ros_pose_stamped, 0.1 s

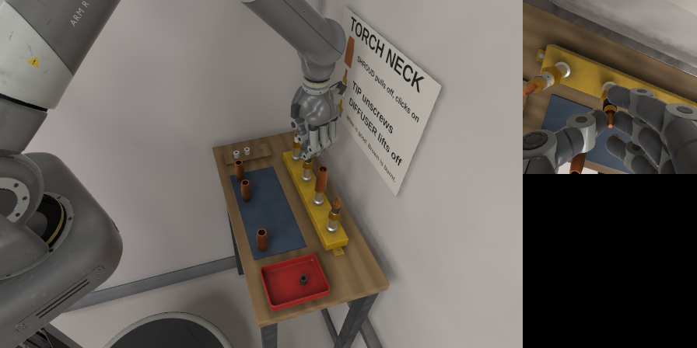R 665 -53 1019, -1 0 -100, -17 -98 0, 4, tips 0 -14 175, 30 6 176, 0 13 179, -30 7 176. Base. Camera 126 -442 1611, 47 50 -73, 71 -71 -3
pose: {position: {x: 0.6651, y: -0.0535, z: 1.0189}, orientation: {x: 0.996, y: -0.087, z: -0.005, w: 0.001}}
gripper: {position: 0.0035}
thumb: {thumb_x: 0.0000, thumb_y: -0.0141, thumb_z: 0.1753}
index: {index_x: 0.0303, index_y: 0.0056, index_z: 0.1763}
middle: {middle_x: 0.0000, middle_y: 0.0128, middle_z: 0.1787}
ring: {ring_x: -0.0303, ring_y: 0.0070, ring_z: 0.1761}
base: {forward: 0.0000, left: 0.0000, turn_left: 0.000}

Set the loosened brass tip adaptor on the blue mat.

pose: {position: {x: 0.6653, y: -0.0533, z: 1.0187}, orientation: {x: 0.986, y: 0.165, z: -0.004, w: -0.002}}
gripper: {position: 0.0000}
thumb: {thumb_x: 0.0000, thumb_y: -0.0071, thumb_z: 0.1726}
index: {index_x: 0.0303, index_y: 0.0057, index_z: 0.1762}
middle: {middle_x: 0.0000, middle_y: 0.0053, middle_z: 0.1763}
ring: {ring_x: -0.0303, ring_y: 0.0066, ring_z: 0.1760}
base: {forward: 0.0001, left: 0.0000, turn_left: 0.000}
